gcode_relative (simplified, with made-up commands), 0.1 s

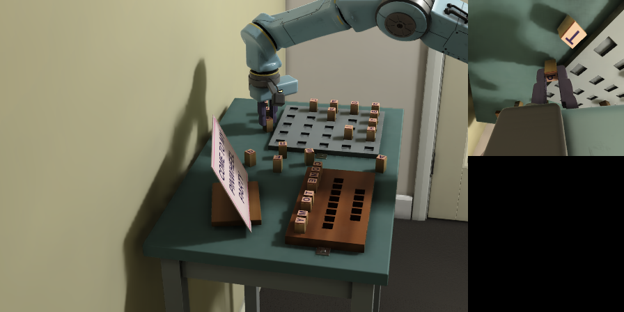R 726 -95 852, 1 0 -100, -72 -69 -1, 16. Camera 405 1307 1516, 24 -85 -47, -97 -25 -4

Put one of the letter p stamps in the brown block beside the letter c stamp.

G91 G1 X-0.9 Y0.3 Z10.1 A0.0 B0.0 C0.0 S6.3
